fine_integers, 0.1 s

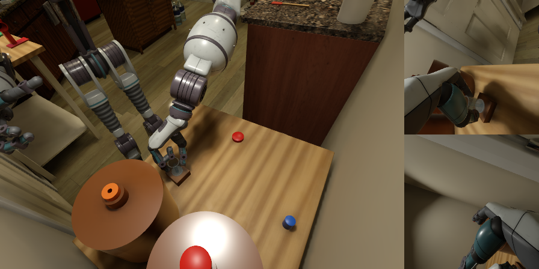R 411 -247 374, 56 80 21, 83 -54 -15, 119, tips 21 -14 152, 30 130 154, 6 130 155. L 562 -49 71, 37 -13 -92, 32 95 0, 18, tips 21 -31 153, 23 -83 155, 9 -54 82. Base. Camera 916 -162 628, -52 36 -77, 67 74 -11
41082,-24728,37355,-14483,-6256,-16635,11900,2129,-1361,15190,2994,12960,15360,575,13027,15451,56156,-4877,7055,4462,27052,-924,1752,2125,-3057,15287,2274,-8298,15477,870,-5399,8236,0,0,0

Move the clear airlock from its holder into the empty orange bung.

41081,-24726,37341,-14484,-6257,-16635,11900,2124,-1353,15192,2996,12954,15362,572,13022,15453,56149,-4874,8885,4465,27051,-923,249,2230,-4531,14935,2481,-6731,15090,867,-5394,8015,-7,-4,1
